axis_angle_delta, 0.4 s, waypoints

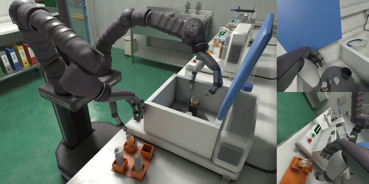R 627 -310 143, 46 2 -89, 7 100 6, 50, tips 15 10 140, 21 74 141, 4 75 141, -12 75 136, -27 78 121. L 793 -64 202, -5 -40 -91, -99 15 -1, 46, tips 15 -11 140, 21 -73 141, 4 -72 141, -12 -73 136, -27 -76 121. Camera 930 -724 591, -46 71 -53, 84 54 -1

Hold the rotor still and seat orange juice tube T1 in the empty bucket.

right position: 0.1 0.1 -0.7; rotation: 0.00 -0.38 -0.92 0.1; gripper: 4.9; thumb: 0.0 0.0 0.0; index: 0.0 0.0 0.0; middle: 0.0 0.0 0.0; ring: 0.0 0.0 0.0; little: 0.0 0.0 0.0
left position: 0.1 -0.1 -0.3; rotation: -0.70 -0.57 0.43 0.2; gripper: 4.6; thumb: 0.0 0.0 0.0; index: 0.0 0.1 0.0; middle: 0.0 0.0 0.0; ring: 0.0 -0.1 0.0; little: 0.0 0.1 0.0
